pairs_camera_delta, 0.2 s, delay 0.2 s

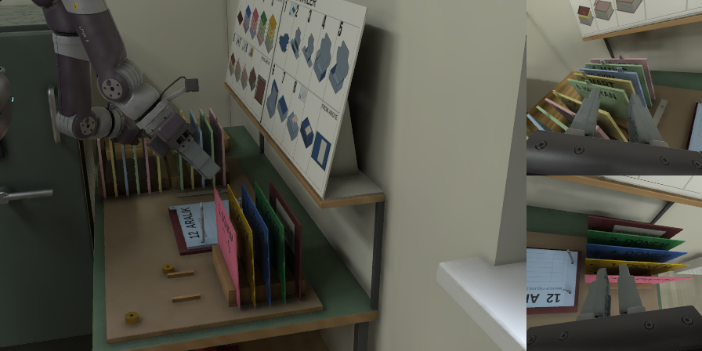R -100 -11 1160, 67 69 25, 35 1 -94, 16. L -252 -121 1461, 57 -5 82, 61 70 -38, 38. Base. Camera 1391, -2 -93 -37

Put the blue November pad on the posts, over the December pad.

R: position x=+0 y=+0 z=+0 | L: position x=-44 y=-33 z=+29 rotation rx=-24.7 ry=-23.5 rz=-16.2 | base forward=+0 left=+0 turn_left=+0.0
